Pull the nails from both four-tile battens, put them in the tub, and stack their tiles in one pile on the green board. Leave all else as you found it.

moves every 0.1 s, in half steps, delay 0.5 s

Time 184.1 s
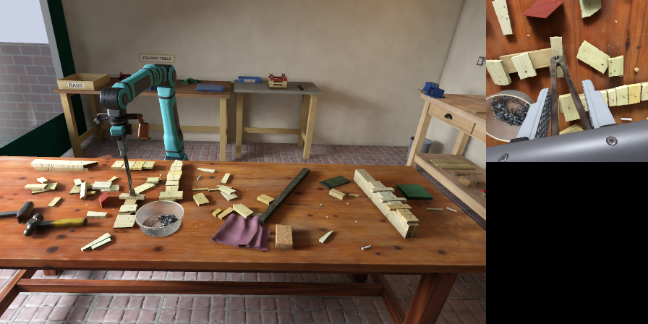C526 R379637545504600506487495599038

R560512514505498538505
R589510518501498554500
R603512518502498560500
R601520519502498558500
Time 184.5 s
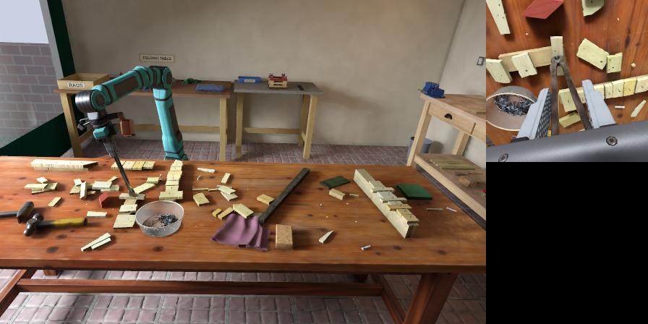C526 R370638544523597508486495599038

R589524516503500550511
R562526514505500534500
R529524508506500515500
R482524500507500491500
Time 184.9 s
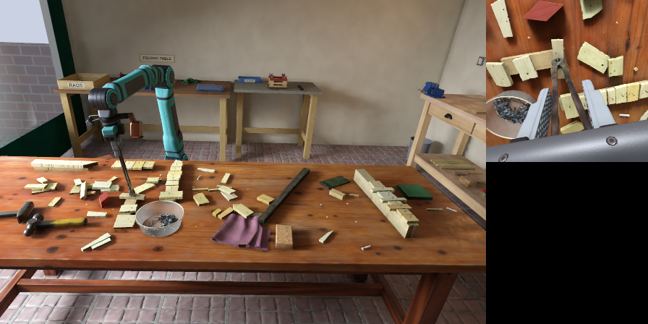C526 R377637545505600506488495599038

R445522495508500471500
R441522496508500469500
hold
hold
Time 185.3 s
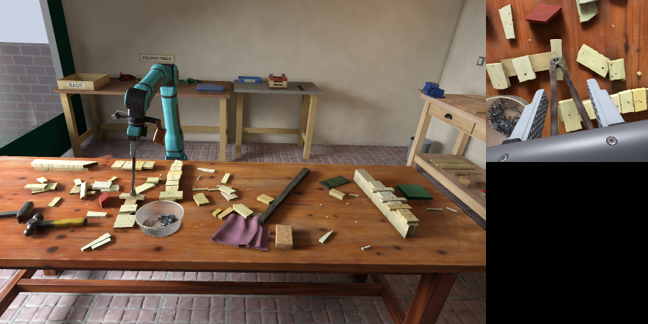C526 R391637547479598504489494599049

hold
hold
hold
R496534503
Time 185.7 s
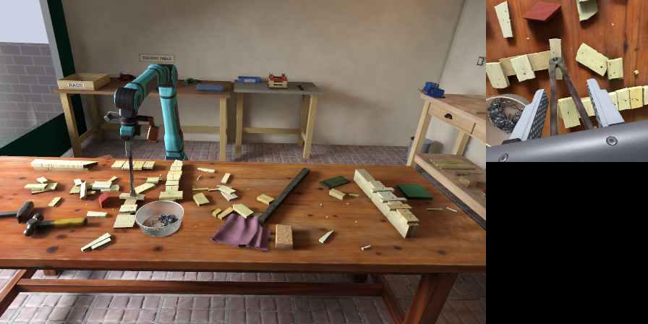C526 R385637546491599506488493599049

R494542501502500498483
R480544499503500490500
R465544497505500479500
R451544497508500471500
R443544498512500466500
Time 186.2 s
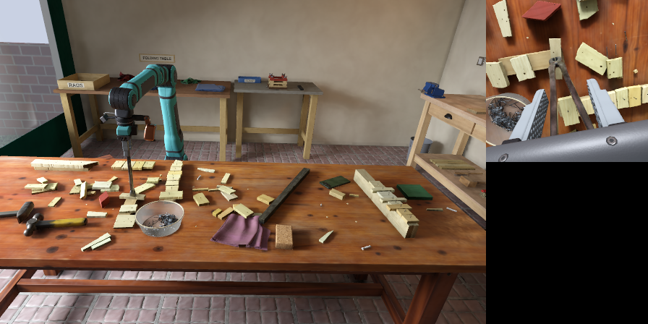C526 R384637546494600506488493599049

R437546496511500462493
R437546496513500460504
R451544498512500470500
R476538503510500487500
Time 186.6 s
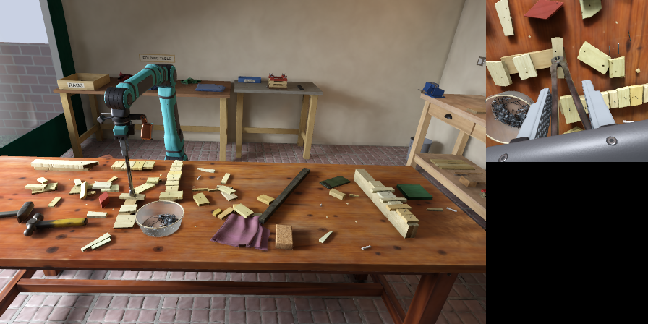C526 R380637545502600505487496599038

R521524507508500513500
R560512514503498538506
R591508518501498554500
R605512518500498561500
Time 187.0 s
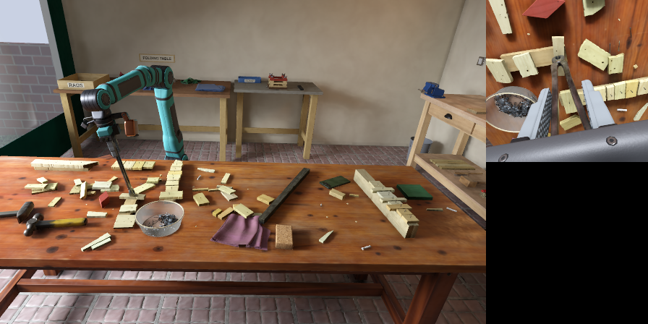C526 R371638544520598506486496599037

R603518518502498558500
R591524514503500552511
R562526512505500536500
R529524506504500518500
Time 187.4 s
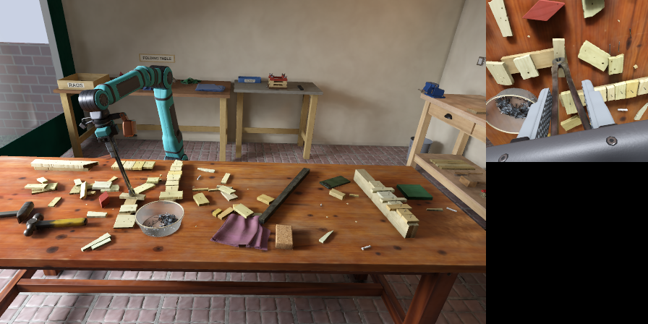C526 R373637544514599506488496599037

R482524500507500491500
R445524497508500471500
R441532496506500469500
R455540496505500475483
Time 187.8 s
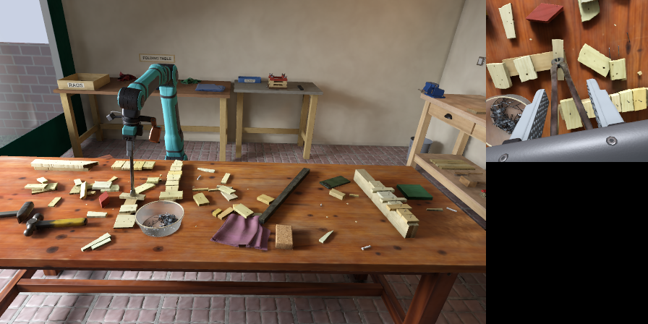C526 R388637546483599503489495599048

R463544497505500479500
R461542497507500475500
R449542499510500470500
R443542498512500466500
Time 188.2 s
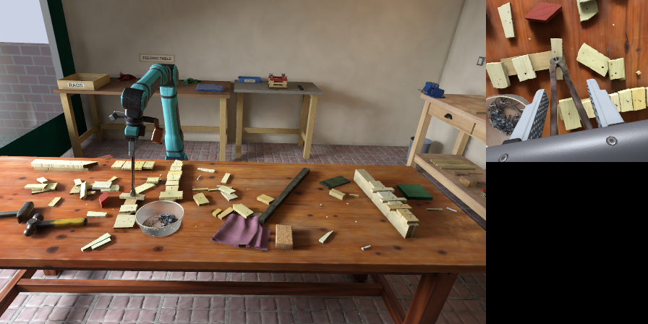C526 R387637546487599505488494599048

R437544496511500462494
R437546496513500462500
R451542498512500470500
R476536501510500485500
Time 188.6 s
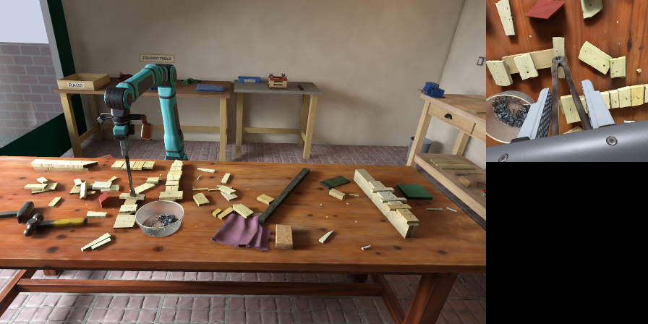C526 R381637545500600504487496599037

R521522507506500511500
R560510514503500538506
R591508518501498554500
R605512518500498563500
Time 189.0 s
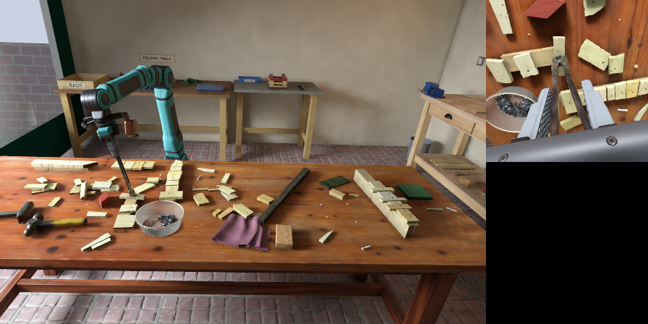C526 R371638544520598506486497599037

R603518516500498559500
R591524514503498552511
R562526512503500536500
R529524506504500518500
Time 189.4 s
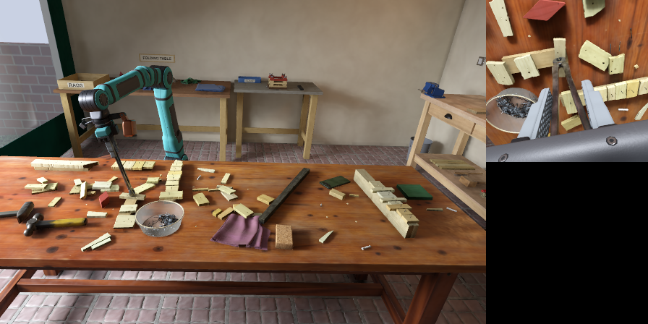C526 R373637544514599505488496599037

R482524500507500489500
R445522497508500469500
R441524496508500467500
R455526498505500477483
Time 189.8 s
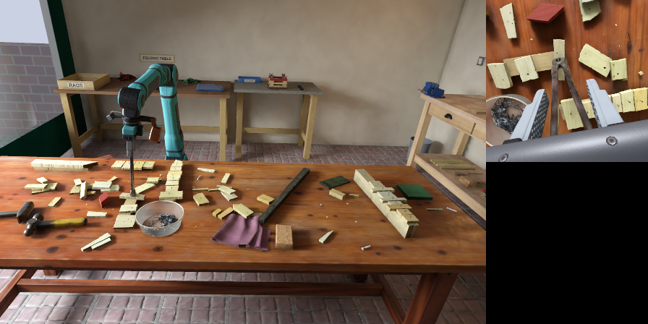C526 R388637546483599503489495599048

R464528499505500479500
R459528497505500477500
R449530497508500471500
R443534496507500465500
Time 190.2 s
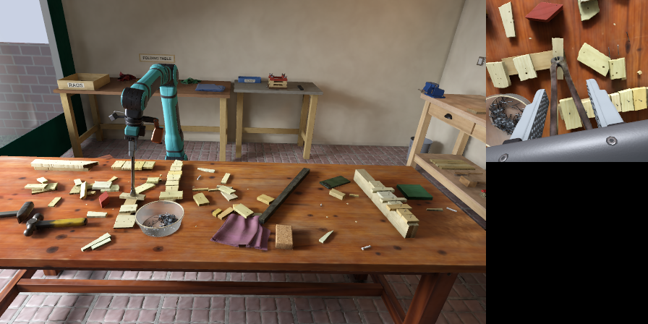C526 R386637546490599504488495599048

R439540494509500460500
R437544494509500460500
R451540498510500470500
R476534503508500485500
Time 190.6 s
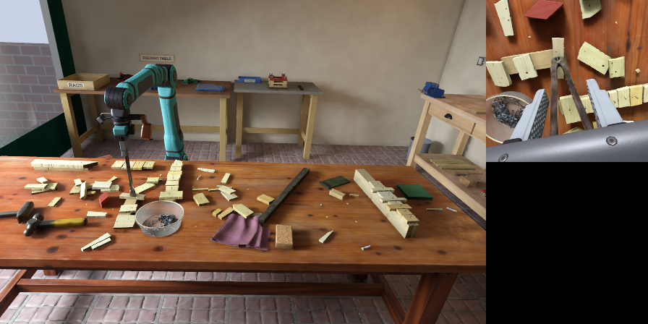C526 R381637545500600505487495599048

R521522507506500511500
R560510512503500538507
R591508516501498554500
R605510518500498563500
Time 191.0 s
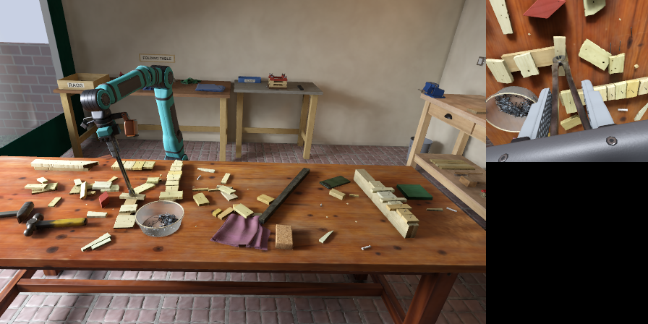C526 R370638543522597506487497599036

R603518518500498559500
R593524516501498552511
R564526512503500536500
R529524506504500518500
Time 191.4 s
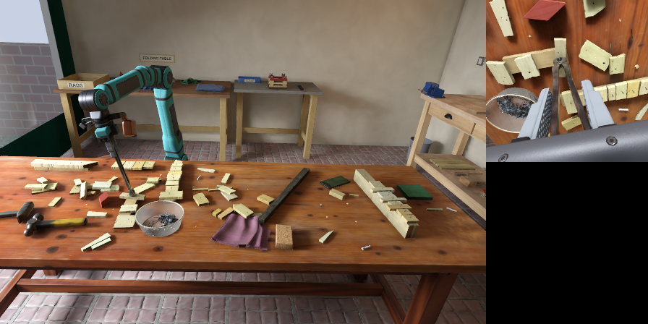C526 R373637544514599505488497599036

R482522498503500490500
R445520493500500468496
R442518486497500466500
R459518479497500476496
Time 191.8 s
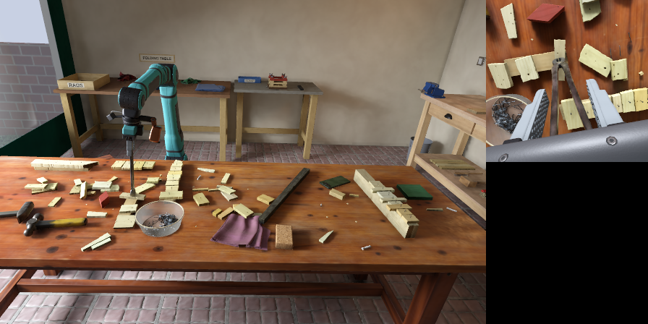C526 R390637546481598502489496599048

R484518474
R496518472499500496500
R499516480
hold
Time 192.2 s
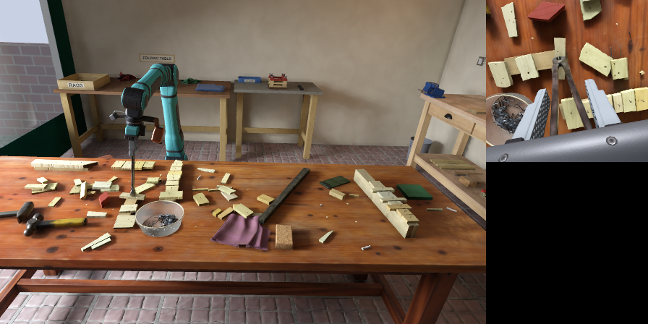C526 R387637546487599501488497599044

hold
hold
hold
R500530502500500500494
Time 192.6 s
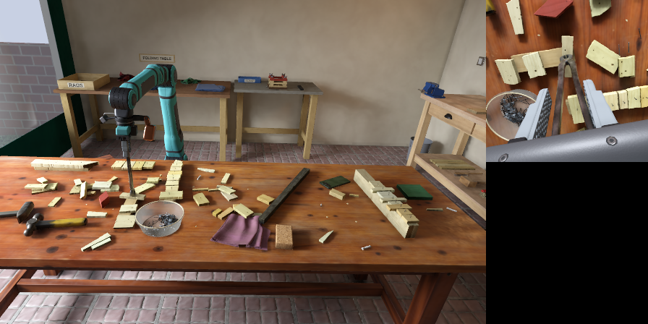C526 R384637542495600499488500599041

R498544502500500500460
R494546503502500498500
R486546500503500492500
R463542497505500479500
R443538494507500465500
R425538486506500455500
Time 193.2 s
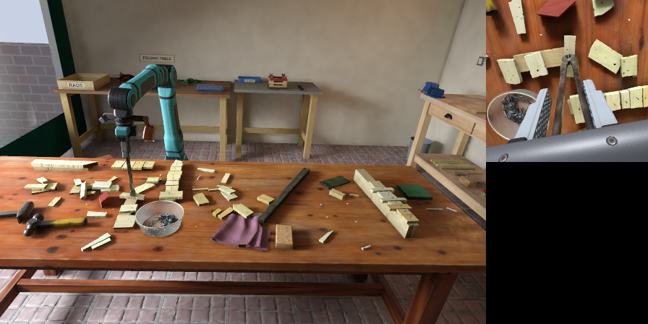C526 R384637541495600499488500599041

R424538488506500453500
R442534492503500465500
R471528498502500484500
R517516504499500504500
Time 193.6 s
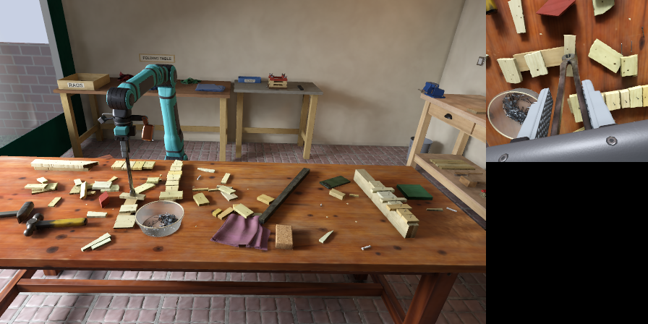C526 R382637541500600500488500599029

R554508509497500521500
R580504511494500533500
R588506512495500539500
R572508508496500533500
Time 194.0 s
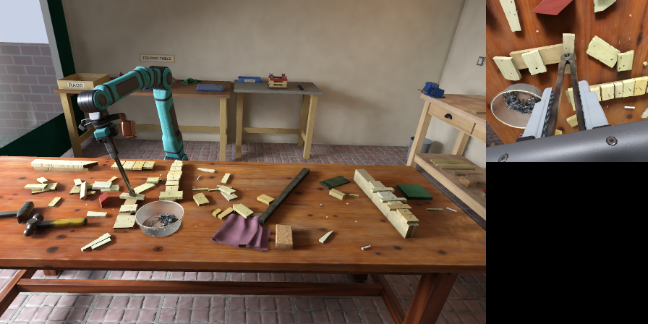C526 R371638539523597503488499599029

R545512506497500523510
R521514503498500514505
R506510503497500510500
R503512504499500508500
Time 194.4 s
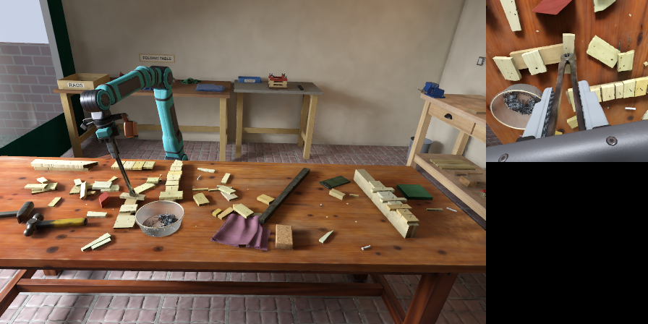C526 R375637540515599502488500599029

R500514502
R500518502
R498522502502500500465
R494522501501500496500
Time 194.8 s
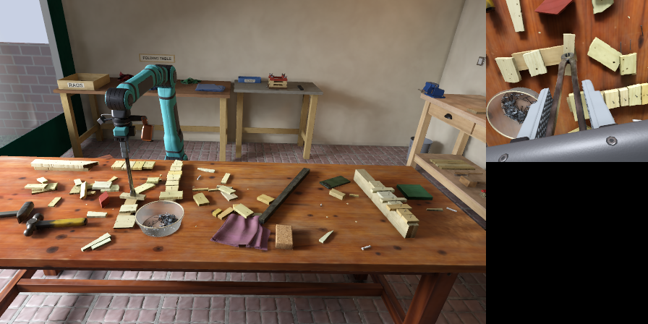C526 R384637541498600500488500599034

R486524498503500490500
R465524495503500477500
R445526493505500465500
R428530492506500455500
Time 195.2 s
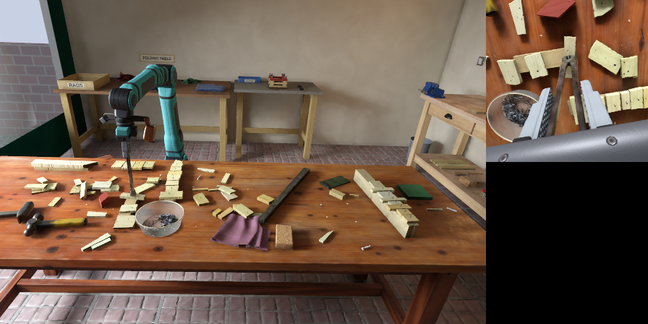C526 R384637541494600499488500599030

R424532492506500453500
R443530494503500463500
R473526498502500482500
R517514504499500504500
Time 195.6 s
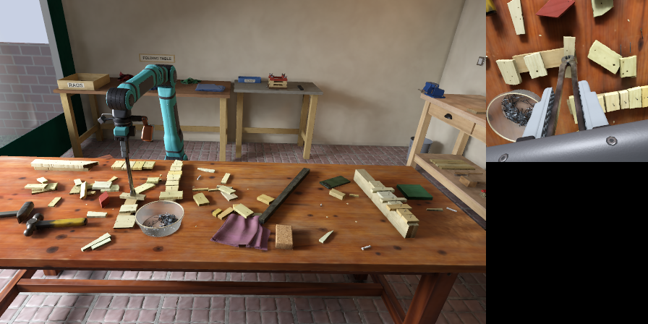C526 R382637541498600500488500599029

R554504509497500521500
R580502511496500533500
R588504512495500537500
R572508508496500533500
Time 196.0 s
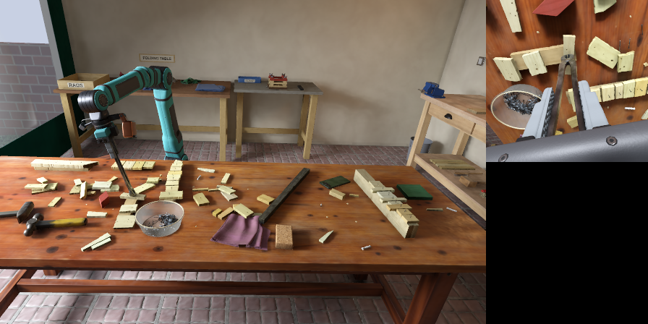C526 R371638539522597503488500599029

R547510506497500523500
hold
hold
hold
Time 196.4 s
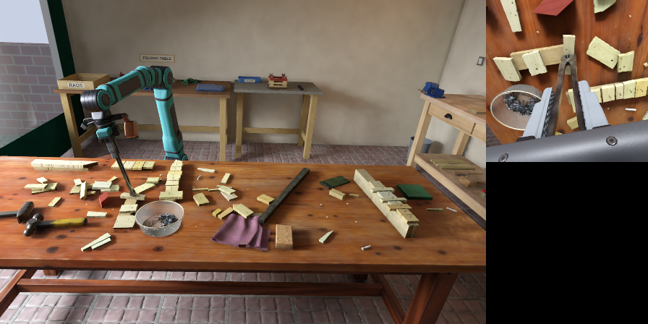C526 R375637540514599502488500599029

hold
hold
R521514503499500504500
R539516505499500508500
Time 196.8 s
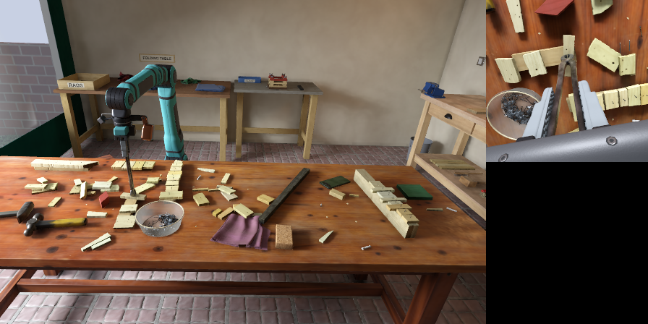C526 R384637541497600500488500599029

R551516507498500514500
R549518507498498514510
R537518505498498512505
R517516504
R478512499501500494500
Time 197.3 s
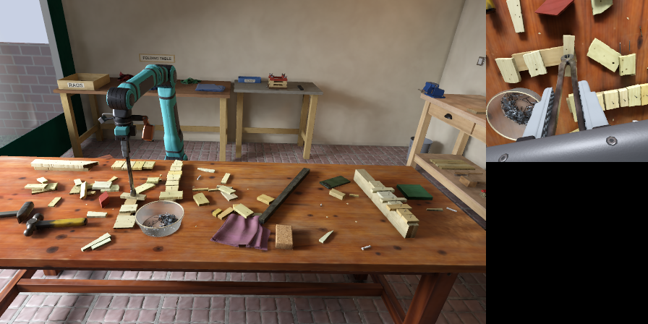C526 R384637541496600500488500599029

R449510497503500479500
R445514495503500479500
R459520497502500484466
R476522499503500490500
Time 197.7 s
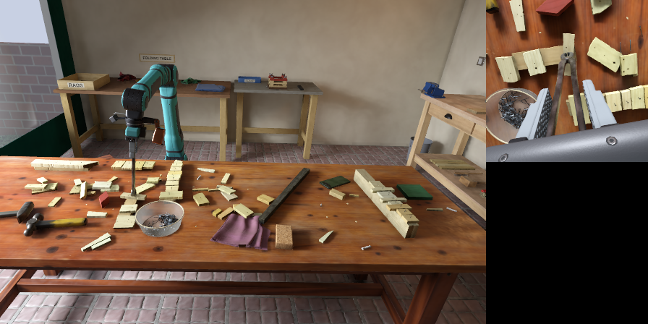C526 R392637542484599498488500599034

R480522499503500490500
R461522495503500479500
R441524494505500465500
R424528492506500455500
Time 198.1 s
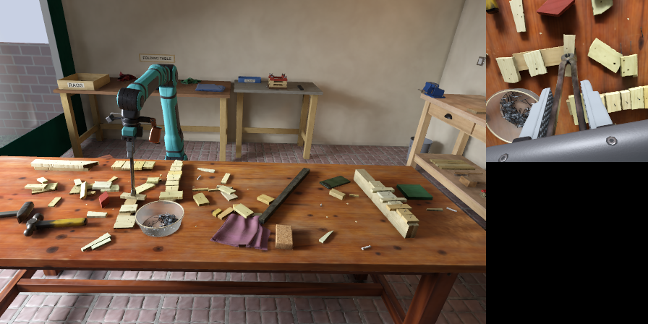C526 R387637541491600499488500599034

R420532491506502453500
R441530494505502465500
R469524496
R514512502499500504500
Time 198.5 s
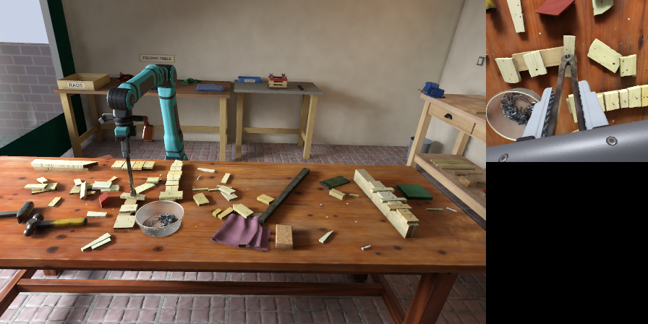C526 R383637541498600500487500599029

R554504509497500523500
R582500511495500537500
R592502512493500541500
R574506510495500535500
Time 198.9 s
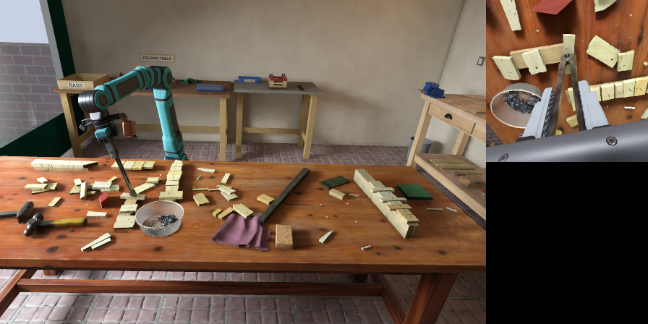C526 R372638539523597503488500599029

R549512507497500525500
R541514507498500516500
R543516506498500512500
R547516506498500514500
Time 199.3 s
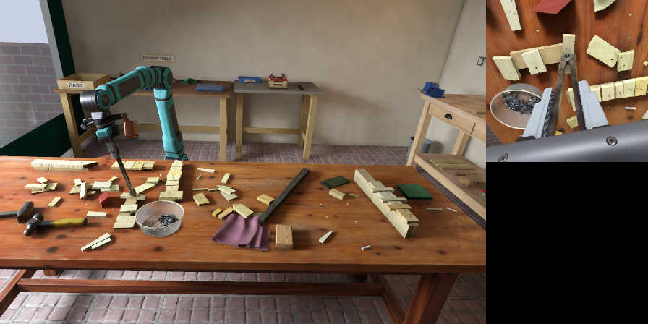C526 R375637540515599502488500599029

R545518506498500514510
R533518506498498512505
R515516504499498508500
R478512499499500496500
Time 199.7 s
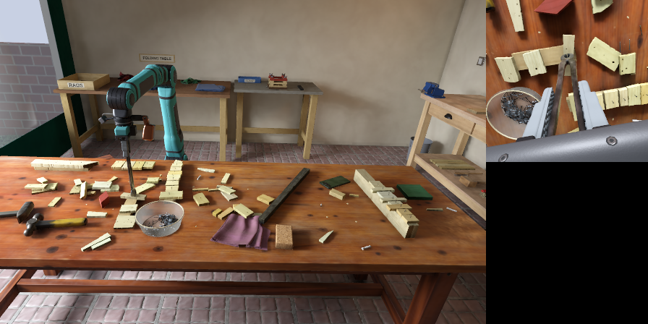C526 R385637541496600500488500599029

R449512495502500482500
R445514495503500479500
R459520497504500483466
R476520499503500490500
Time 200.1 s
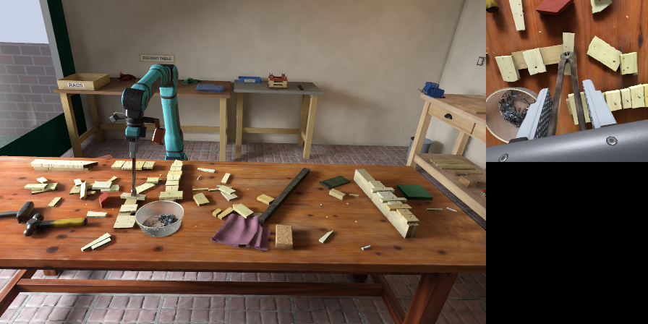C526 R392637542486599499488500599038

R477522497501500490500
R461522495503500479500
R441524494503500465500
R424528490506500455500
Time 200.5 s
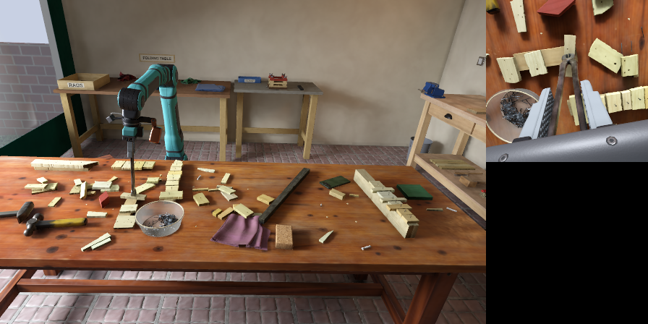C526 R387637541490599498488501599034

R420532491506502453500
R441530494503502465500
R469524498502502484500
R515512504499500506500
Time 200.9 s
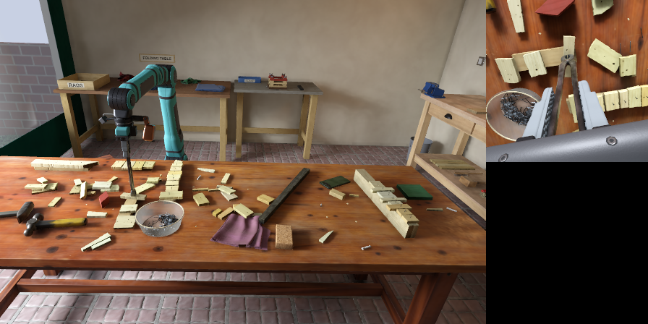C526 R382637541500600500488500599029

R554504509497500523500
R582500511495500537500
R592502512495500541500
R574506508495500535500
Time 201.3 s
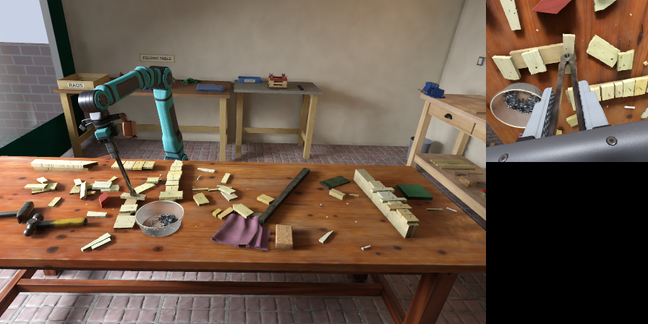C526 R372638539523597503488500599029

R547512506497498525510
R521514503496500519505
R504512501498500516500
R498510502498500512500
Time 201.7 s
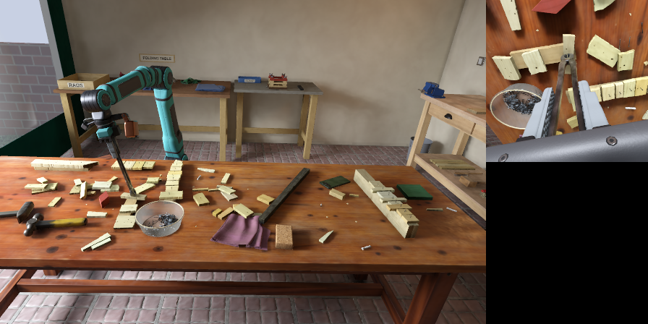C526 R376637540515599502488500599029

R498512502
hold
R500510502
hold
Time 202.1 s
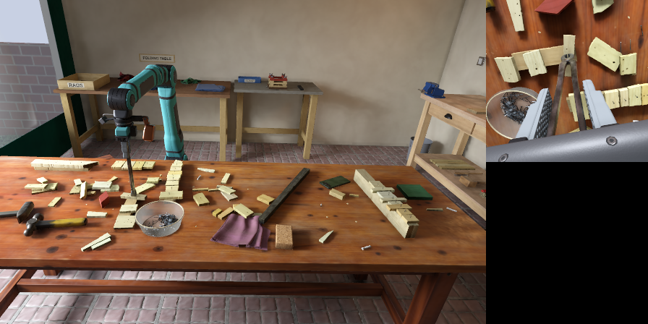C526 R385637541496600500488500599034

hold
R494510501502500502465
R488512502502500500500
R484514500
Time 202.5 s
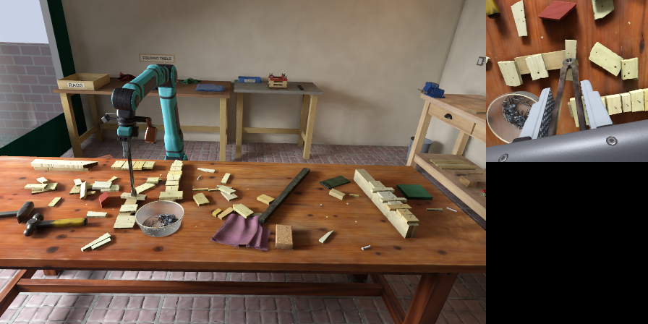C526 R385637541491600498488501599034

R478516499501500494500
R459518497502500486500
R439522494502500473500
R416526491505500461500
R402532489506500455500
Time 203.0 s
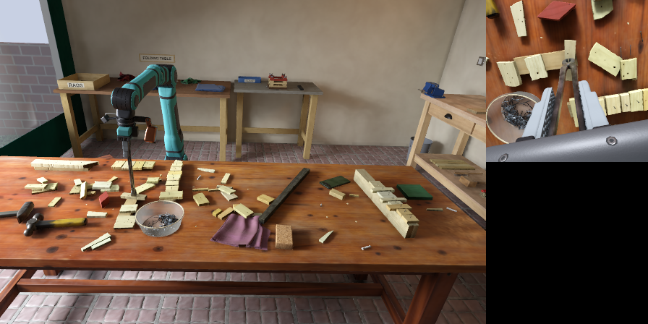C526 R384637541491600499488500599030

R397538488506502453500
R400542489505502451500
R406548490505502451500
R416552491505500449500
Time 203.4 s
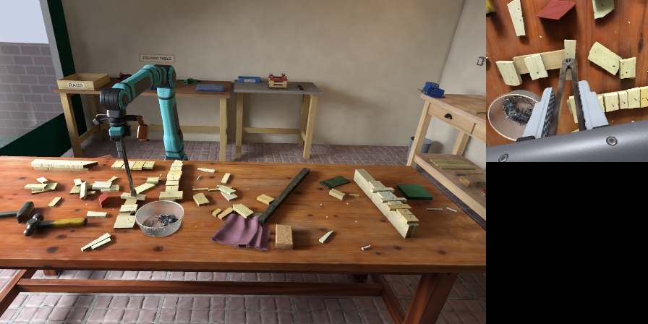C526 R378637540503600500487500599029

R427552494505500451500
R439550494504500455500
R451544497503500463500
R461534497502500471500
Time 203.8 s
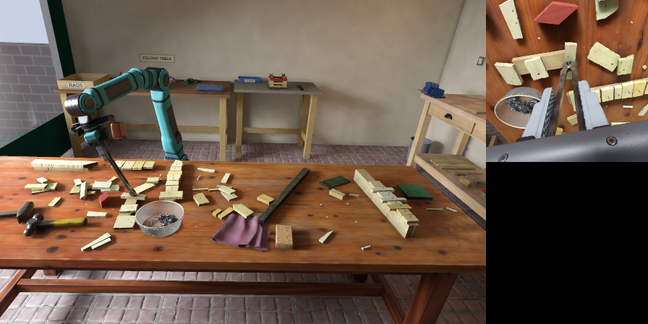C526 R363641538530595504488499599029

R476522499502500482500
R488506502501500492500
R503484504499500506500
R515462504496500519500
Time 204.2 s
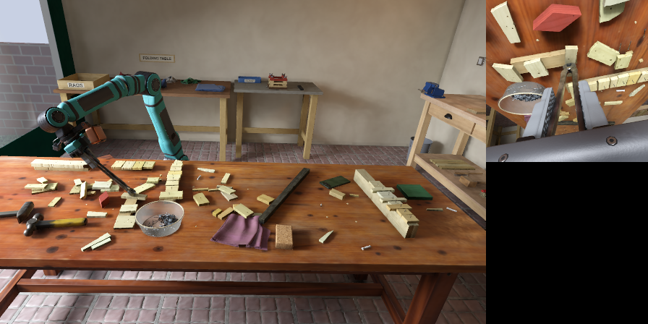C526 R351650537557582507488500599029

R539440507496500533500
R562424510494500543500
R572424510494500545500
R572432510493500541500
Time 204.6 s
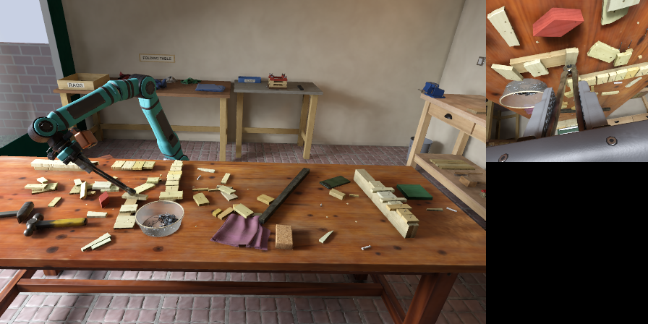C526 R348653536564576508488500599029

R566444509495500537500
R562452508496500533500
R564454510496500533500
R566458509496500531500
